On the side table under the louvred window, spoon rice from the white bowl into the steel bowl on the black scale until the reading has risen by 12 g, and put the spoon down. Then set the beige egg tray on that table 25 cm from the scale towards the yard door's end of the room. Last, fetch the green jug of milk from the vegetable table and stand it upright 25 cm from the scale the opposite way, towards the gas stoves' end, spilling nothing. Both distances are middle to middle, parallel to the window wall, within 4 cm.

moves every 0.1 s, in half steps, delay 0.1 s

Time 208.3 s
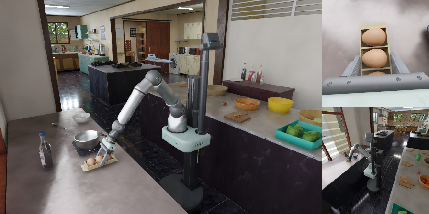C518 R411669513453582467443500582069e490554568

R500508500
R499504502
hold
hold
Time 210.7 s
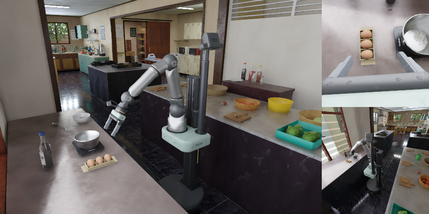C518 R424628537453582467443500582110e516533593

R524430550
R519442544
R512458530
R506474518
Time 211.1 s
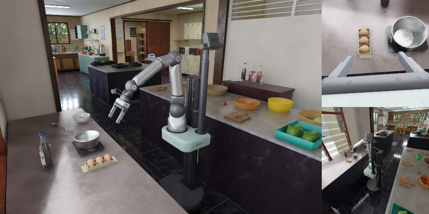C518 R429614547453582467443500582110e524528612

R502488507
hold
hold
hold
hold
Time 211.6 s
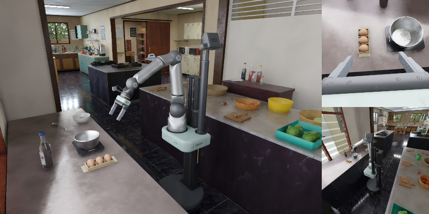C518 R429611549453582467443500582110e525528617

B500499502
B500499505
B500500509
B500500513
B500500517
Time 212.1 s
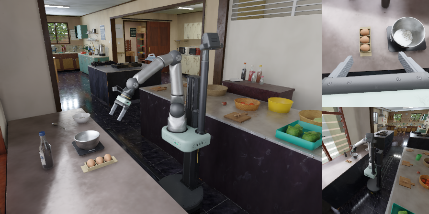C518 R431611546453582466441500581110e525528617

B500500521
B500499524
B500498527
B500498531
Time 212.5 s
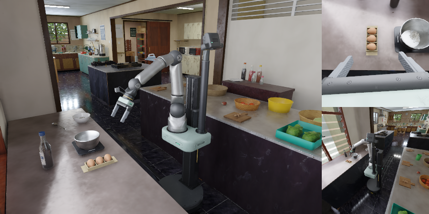C518 R436611539456582463436500577110e525528616

B500497535
B499496538
B499495541
B500494545
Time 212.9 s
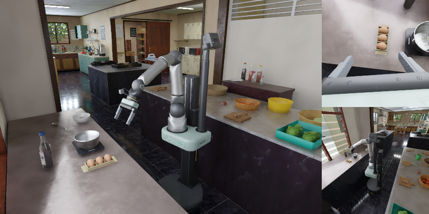C518 R445611530460582459428500569110e525528615

B499493548
B497492551
B496490554
B496488557
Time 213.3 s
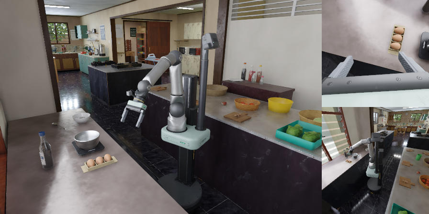C518 R459611520467582453418500557110e525528616

B495486560
B493485562
B491483565
B490481567
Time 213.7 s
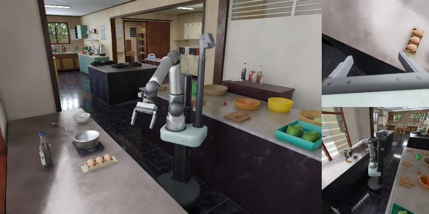C518 R477611513476582448409500541110e524528619

B487479570
B484479572
B482477574
B479476576
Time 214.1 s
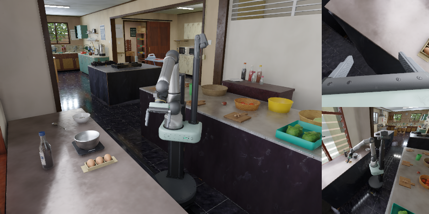C518 R499611512488582444402500520110e522528626

B476476577
B473476579
B469476581
B466476582
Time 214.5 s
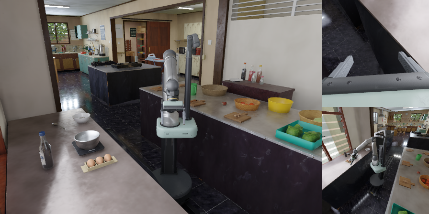C518 R522611522502582443400500496110e517528638

B463478583
B460480584
B457481585
B454484585
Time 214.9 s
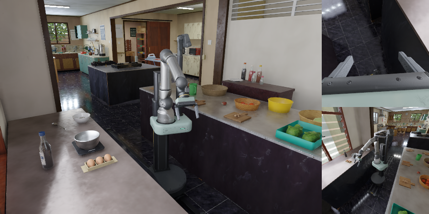C518 R546611544516582445404500471110e511528653

B453487586
B452489586
B450493586
B450497586
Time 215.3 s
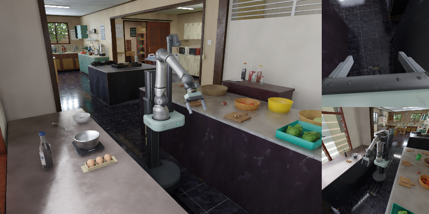C518 R566611577530582451415500447110e503528673

B450499586
B451502586
B452506585
B454510585
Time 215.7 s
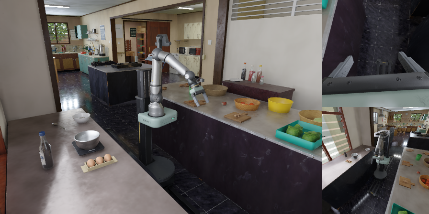C518 R581611618542582461433500426110e494528693

B456512584
B458513583
B461516582
B464518580
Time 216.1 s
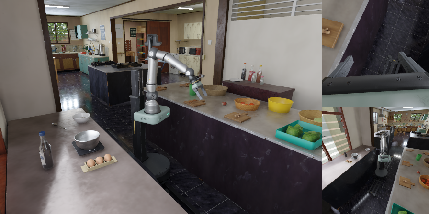C518 R589611663551582473454500411110e486528713

B466519579
B470520577
B474520575
B477519574
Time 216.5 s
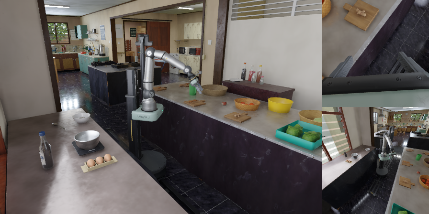C518 R592611708556582486476500403110e478528732

B479519572
B482519569
B485518567
B488516564
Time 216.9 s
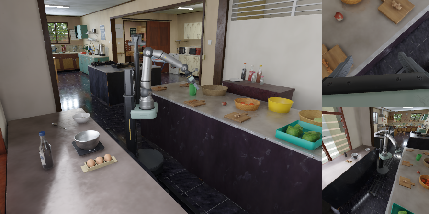C518 R589611747557582499498500400110e472528746

B490515562
B491514559
B493512557
B495511554
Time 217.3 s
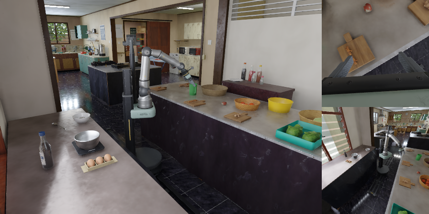C518 R582611779557582510517500401110e467528756

B496510550
B497508547
B498507544
B498506541
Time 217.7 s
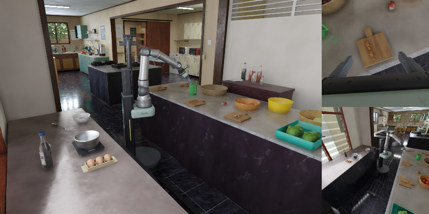C518 R575611802554582518532500405110e464528763

B498505538
B499503534
B500503531
B500502527
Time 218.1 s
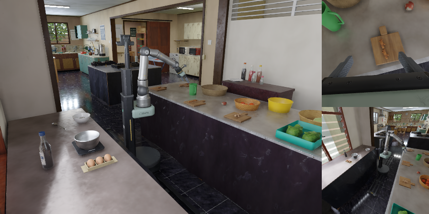C518 R568611818552582524543500410110e463528767

B499502523
B500501520
B500501516
B500501512
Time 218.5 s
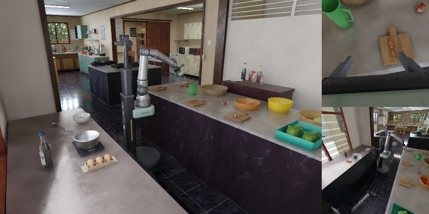C518 R563611827550582528549500413110e462528768

B500501509
B499500505
hold
hold
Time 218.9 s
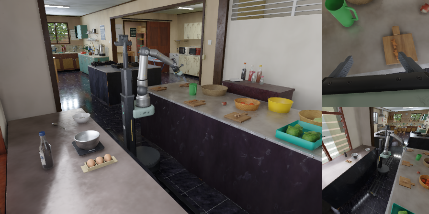C518 R561611830550582529551500414110e461528769

hold
hold
R504502508500498500500
R509504518500496500500
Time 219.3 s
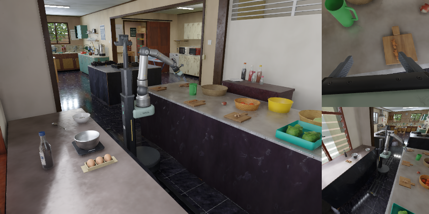C518 R562611830550582529551500414110e461528769

R516510531500492500500
R522514546500488500500
R531518564500484500500
R537522576500480500500
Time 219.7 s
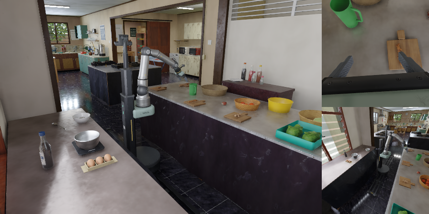C518 R566614838547582533557500418110e464529778

R542526585499478502500
R542526588499478502500
R544526589500476500500
R544526589501476498500
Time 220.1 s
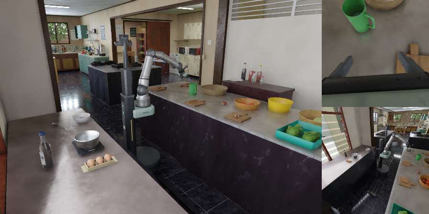C518 R575619857540583539570500429110e475535796

R544526589500476500500
R541526590500476500500
R541524587500478500500
R537522581500480500500
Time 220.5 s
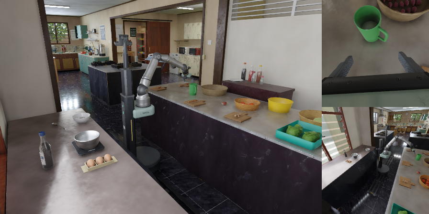C518 R585625876532583546582500443110e489545809

R530518568500482500500
R525514551501486498500
R518510535501492498500
R511506522500496500500
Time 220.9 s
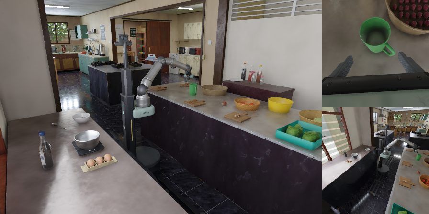C518 R592629890526583549588500453110e500556817

R504502511
R500500503501498498500
hold
R500500500500500500500
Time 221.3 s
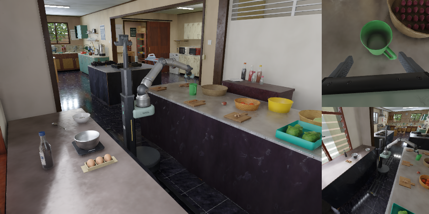C518 R593630892526583550589500455110e502559818

hold
hold
R505504504
R510508510
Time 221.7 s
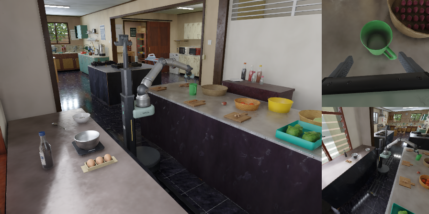C518 R593630892526583550589500455110e502559818

R513516518500498500500
R518520525500496500500
R523526529500496500500
R522528530
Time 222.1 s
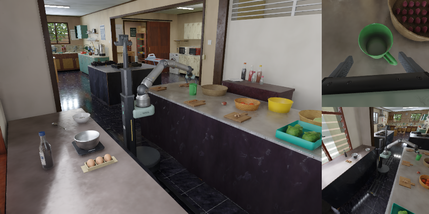C518 R596634897524583550590500456110e506564821

R517530529500498500500e520544524
R514534527e516542521
R513538526e516540518
R511538524
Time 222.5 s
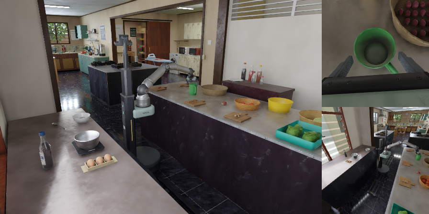C518 R600641903524583550590500457110e511573825

R510536523
R509532520
R507526516
R506522512
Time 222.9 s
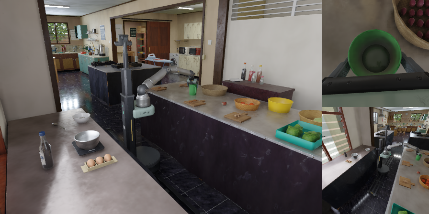C518 R602649907524583550590500457110e514582828

R505514509
R503510505
R500504503
hold
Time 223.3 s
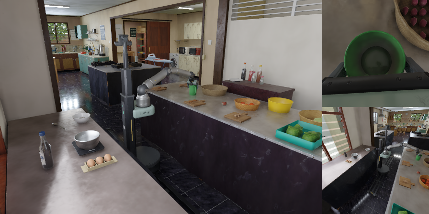C518 R603652909524583550590500457110e516586829

hold
hold
R500500500500500500494
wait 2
R500500500500500500494
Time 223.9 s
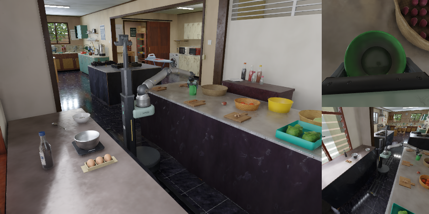C518 R603652909524583550590500457104e516586830

hold
R500500500500500500494
hold
R500500500500500500494
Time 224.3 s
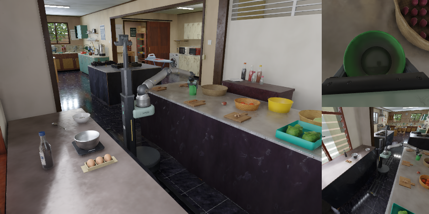C518 R603652909524583550590500457094e516586830

hold
hold
hold
hold
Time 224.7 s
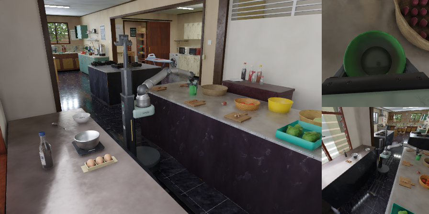C518 R603652909524583550590500457094e516586829

R500498500
R500494500
R500486500
R500474500
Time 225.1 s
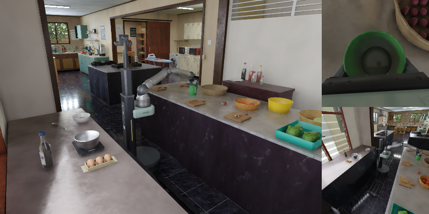C518 R603652909523583550590500457094e516586830

R500462500
R500454500
R500454500
R501458498
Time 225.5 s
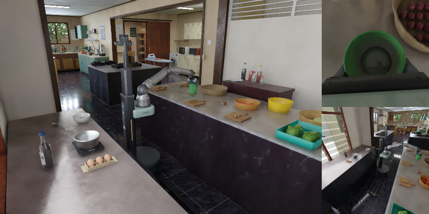C518 R603645909524583550590500457094e515584829

R501470498
R500480500
R500488500
hold
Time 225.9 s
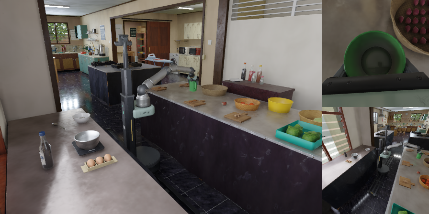C518 R603639909524583550590500457094e515583828

hold
hold
R498496496
R496492492
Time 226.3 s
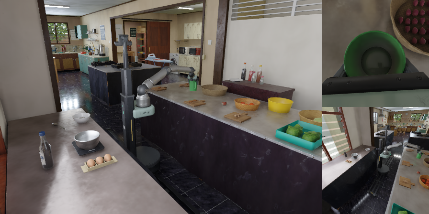C518 R603638909524583550590500457094e515583828

R493484487
R491478482
R487472474
R485466467
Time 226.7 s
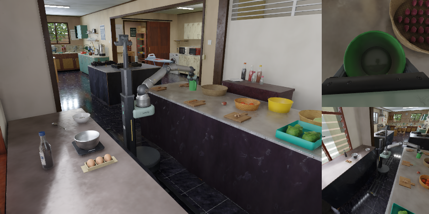C518 R602635907524583550590500457094e513578827

R481462459
R478462451500504500500
R474464443500508500500e456436475
R472468436500510500500
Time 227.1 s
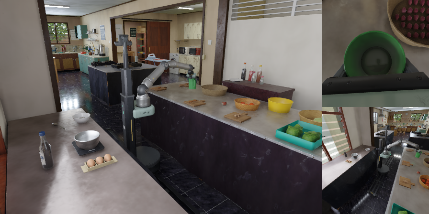C518 R598628898524583550590500456094e507566821

R471476431500512500500
R469478426500516500500
R468484422500520500500
R466490418499522502500
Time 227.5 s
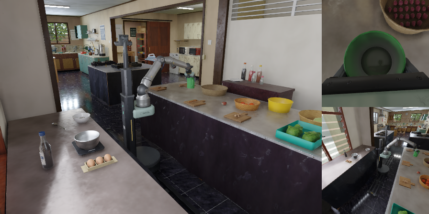C518 R592623883530583548585500447094e497552814

R465492416499524502500
R465492416500524500500
R465492416500524500500
R465494416499524502500
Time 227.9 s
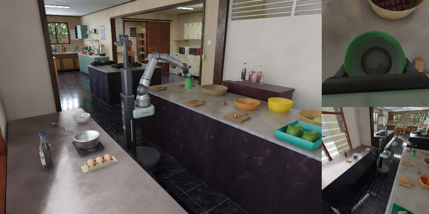C518 R584621865538583542574500433094e485541804

R466494418499522502500
R467492420500522500500
R471494428500520500500
R474496440499518502500
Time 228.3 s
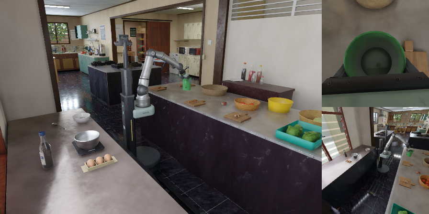C518 R576620847545583534561500421094e474534794

R479496452499514502500
R483494461500510500500
R489496473500508500500
R494498485
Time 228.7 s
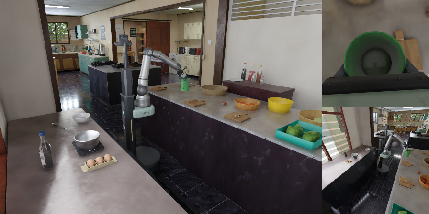C518 R571619835548583529552500415094e468531786

R498498493500502500500
hold
hold
hold
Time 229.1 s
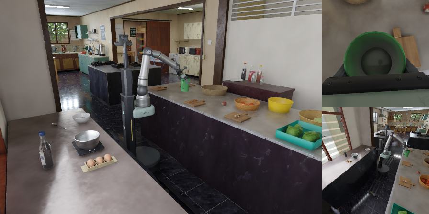C518 R570619833548583528550500413094e467530785

B501500499
B501500497
B499500493
B499500489
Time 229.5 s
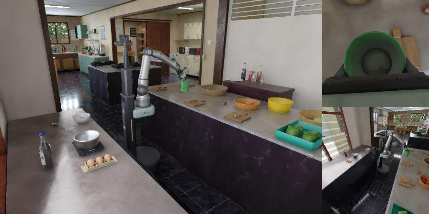C518 R571619833548583528550500413094e468530785

B501500485
B501500481
B500499477
B500499474
